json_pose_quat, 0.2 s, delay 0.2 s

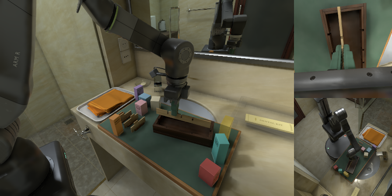R 574 -132 121, -2 3 -100, 90 44 0, 3. Camera 252 -449 463, 46 72 -52, 80 -59 -10
{"arm": {"position": [0.574, -0.132, 0.121], "rotation": [0.015, -0.530, -0.848, -0.010], "gripper": 0.003}}

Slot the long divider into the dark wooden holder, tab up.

{"arm": {"position": [0.576, -0.137, 0.105], "rotation": [0.013, -0.513, -0.858, -0.006], "gripper": 0.000}}
